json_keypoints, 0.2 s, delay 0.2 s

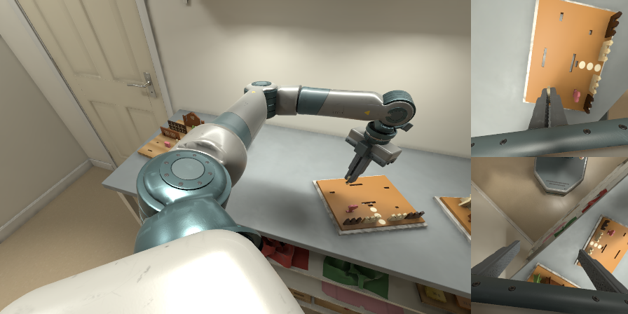R 601 -25 300, 0 0 -100, 0 100 0, 128. L 603 340 104, -1 0 -100, 6 -100 0, 5. Base. Head 69 43. Camera 86 79 602, 26 68 -68, 93 -36 0
{"right": {"points": [601.0, -24.4, 420.0, 600.8, -98.6, 300.1, 601.0, 49.4, 299.9]}, "left": {"points": [604.6, 339.9, 224.2, 603.7, 327.1, 104.3, 602.1, 352.2, 104.2]}, "base": [0.0, 0.0, 0.000], "head": [1.205, 0.751]}

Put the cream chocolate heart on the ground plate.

{"right": {"points": [600.9, -24.6, 419.9, 600.8, -98.6, 299.9, 601.0, 49.4, 299.9]}, "left": {"points": [693.3, 257.6, 214.9, 690.7, 247.9, 94.9, 694.5, 267.7, 94.9]}}
